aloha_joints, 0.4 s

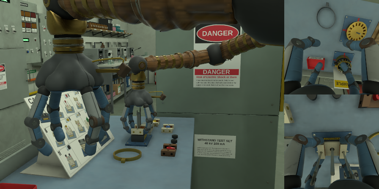R joints 37 71 -93 90 71 -88 -4, 721 -149 900, 0 0 -100, 53 85 0, 74, tips 0 -46 179, 47 -1 178, -1 48 178, -50 1 178. L joints 87 85 -86 113 86 -96 4, 539 541 1079, 0 0 -100, -93 37 0, 99, tips 0 59 179, 60 0 179, 0 -59 179, -59 0 179. Torso joints 387. Camera 154 1022 1274, 42 -89 -17, -91 -42 -2
[1.514, 1.475, -1.499, 1.977, 1.509, -1.672, 0.072, 0.51, 0.000, 0.059, 0.179, 0.060, 0.000, 0.179, 0.000, -0.059, 0.179, -0.059, 0.000, 0.179, 0.641, 1.239, -1.616, 1.569, 1.237, -1.528, -0.068, 0.38, 0.000, -0.046, 0.179, 0.047, -0.001, 0.178, -0.001, 0.048, 0.178, -0.050, 0.001, 0.178, 0.387]

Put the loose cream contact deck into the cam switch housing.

[1.513, 1.475, -1.500, 1.976, 1.509, -1.672, 0.072, 0.51, 0.000, 0.059, 0.179, 0.060, 0.000, 0.179, 0.000, -0.060, 0.179, -0.060, 0.000, 0.179, 0.642, 1.231, -1.620, 1.567, 1.226, -1.521, -0.068, 0.30, 0.000, -0.039, 0.176, 0.037, 0.003, 0.175, 0.003, 0.037, 0.175, -0.039, -0.003, 0.175, 0.387]
